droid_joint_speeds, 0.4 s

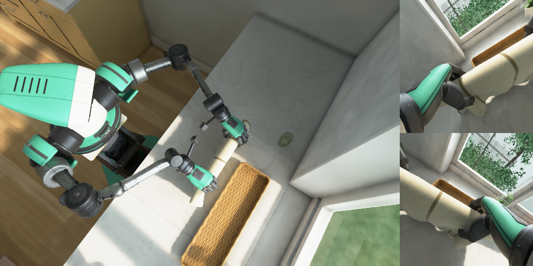R joints 118 9 -102 77 -111 67 -101, 621 78 1053, 13 10 -99, 99 -3 13, 41, tips 15 20 124, 21 76 125, 4 76 125, -13 77 122, -28 73 109. L joints 96 63 -73 97 69 -64 39, 623 280 1053, 15 -10 -98, -99 -1 -14, 44, tips 15 -18 124, 21 -77 125, 4 -76 125, -13 -78 122, -28 -72 109. Torso joints 228. Base. Camera 715 -87 2082, -21 29 -93, 83 55 -2

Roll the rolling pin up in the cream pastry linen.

[0.02, 0.00, 0.02, -0.01, 0.02, 0.02, -0.03, 0.72, 0.000, 0.000, 0.000, 0.000, 0.000, 0.000, 0.000, 0.000, 0.000, 0.000, 0.000, 0.000, 0.000, 0.000, 0.000, 0.01, 0.00, 0.02, 0.00, 0.02, -0.02, 0.00, 0.70, 0.000, 0.000, 0.000, 0.000, 0.000, 0.000, 0.000, 0.000, 0.000, 0.000, 0.000, 0.000, 0.000, 0.000, 0.000, 0.000, 0.000, 0.000, 0.000]
